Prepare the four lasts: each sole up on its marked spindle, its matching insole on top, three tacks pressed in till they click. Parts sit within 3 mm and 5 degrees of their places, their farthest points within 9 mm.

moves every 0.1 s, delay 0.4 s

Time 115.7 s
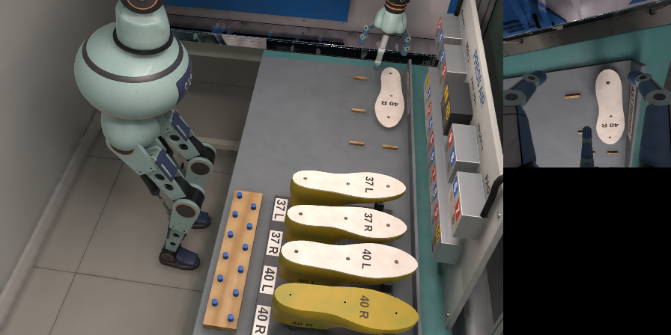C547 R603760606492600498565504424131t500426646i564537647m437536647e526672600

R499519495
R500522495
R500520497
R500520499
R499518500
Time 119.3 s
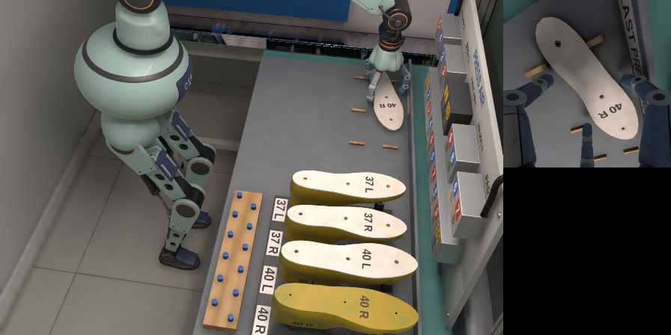C547 R600773579501600500545500411111t500436647i555532647m445532646e524667585

hold
Rt500512500i490494500m511493500
hold
Rt500510500i490494500
Rt500504500i496498500
Rt500494500i496498500m504498500
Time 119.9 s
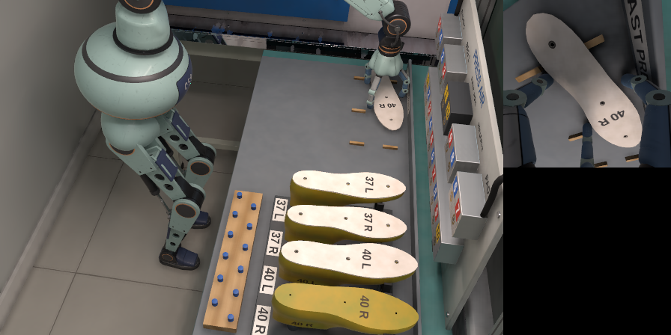C547 R601776579501600500545500411112t500436647i555532647m445532646e525671585

Rt500498500i491495500m508496500
Rt500502500i487493500m512493500
hold
Rt500508499i484492498m515493498
Rt500508499
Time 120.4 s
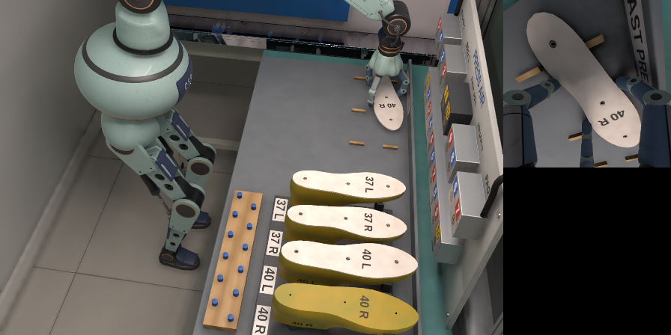C547 R601776579501600500545499411093t500447647i549528647m453526646e525671585

hold
Rt500503500i487492499m508501500
Rt500500501i490494499m504503500
Ri491494500m503504501
hold
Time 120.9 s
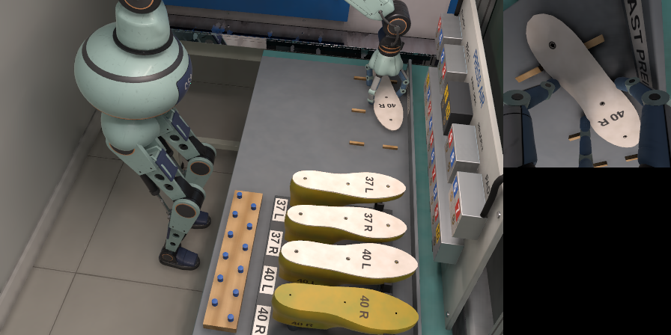C547 R601776579501600500545499411084t500448646i547527646m460518646e525671585

Rt500501500
R500501500
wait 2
R497494500
R494488500
R493482499500498500500
R490481497500495500500
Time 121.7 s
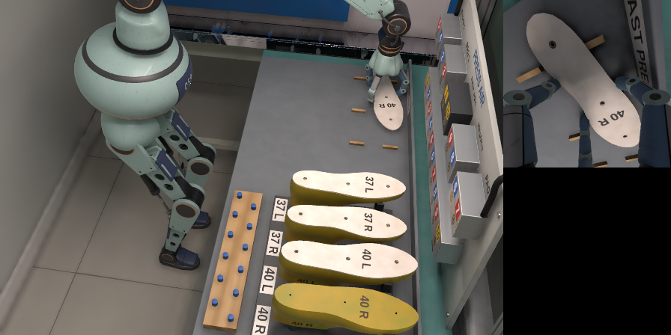C547 R601776580501600500545499411084t500448647i548527646m460517646e525671585

R485476492500490500500
R481472488500485501500
R479470487500483501500
R479471486500482500500
R482474486500481500500
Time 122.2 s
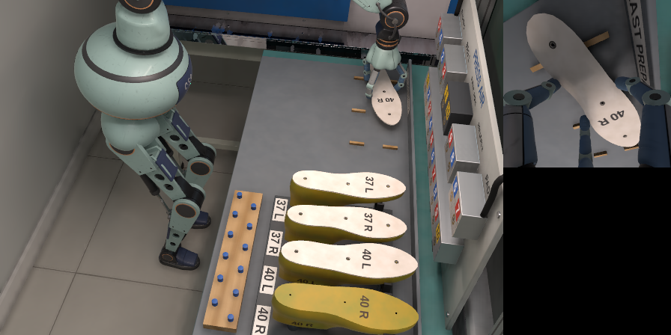C547 R597770579501600500548499412084t500448647i548527647m460518647e523663585

R484478487500482501500
R486481487499482501500
R488483487499482501500
R490485487500482501500
R491487487500482501500
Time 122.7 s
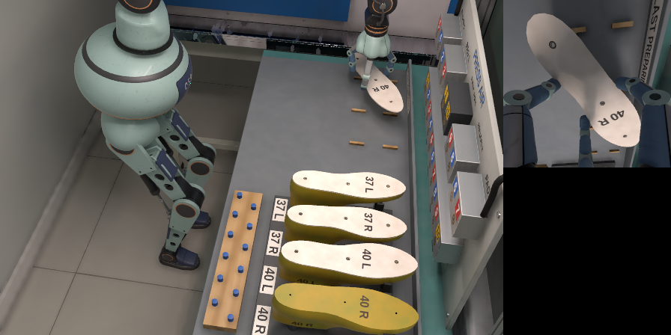C547 R587754572501600500573499432084t500448647i548527647m460518647e514645582

R492488488500482500500
R492488488500482500500
R492489487500482501500
R492488487500483501500
R492488488500482500500
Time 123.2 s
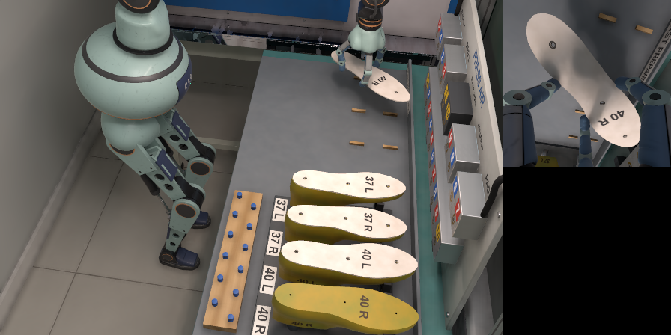C547 R580745565500600499592499461084t500448647i548527647m460518647e508637579

R492488488499482500500
R492489488499482500500
R493489488500483500500
R494491489500486501500
R495493492500490501500
